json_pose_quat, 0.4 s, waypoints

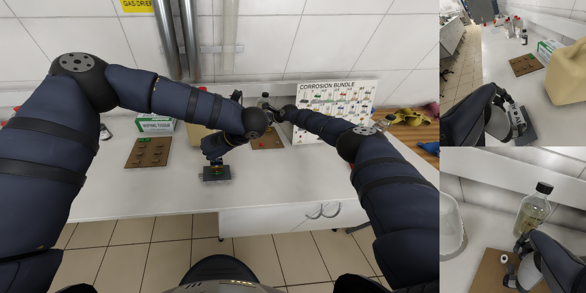R 777 -248 30, 6 37 -93, 99 -16 0, 16, tips 17 25 106, 17 69 108, 6 43 74, -10 40 66, -21 39 60. L 482 2 176, 41 -10 -91, 6 -99 14, 30, tips 16 -15 124, 15 -76 126, 7 -45 66, -10 -42 58, -21 -40 52. Base. Camera 130 -2 568, 68 -2 -73, -3 -100 0
{"right": {"position": [0.777, -0.248, 0.030], "rotation": [0.124, -0.747, -0.636, -0.146], "gripper": 0.016, "thumb": [0.017, 0.025, 0.106], "index": [0.017, 0.069, 0.108], "middle": [0.006, 0.043, 0.074], "ring": [-0.010, 0.040, 0.066], "little": [-0.021, 0.039, 0.060]}, "left": {"position": [0.482, 0.002, 0.176], "rotation": [0.060, 0.975, 0.045, 0.209], "gripper": 0.030, "thumb": [0.016, -0.015, 0.124], "index": [0.015, -0.076, 0.126], "middle": [0.007, -0.045, 0.066], "ring": [-0.010, -0.042, 0.058], "little": [-0.021, -0.040, 0.052]}, "base": [0.000, 0.000, 0.000]}

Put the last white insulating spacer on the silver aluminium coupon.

{"right": {"position": [0.780, -0.236, 0.024], "thumb": [0.017, 0.026, 0.106], "index": [0.017, 0.069, 0.107], "ring": [-0.010, 0.040, 0.065], "little": [-0.021, 0.039, 0.059]}, "left": {"position": [0.482, 0.003, 0.174], "gripper": 0.015, "thumb": [0.017, -0.021, 0.124], "index": [0.016, -0.070, 0.125], "ring": [-0.010, -0.041, 0.059]}}
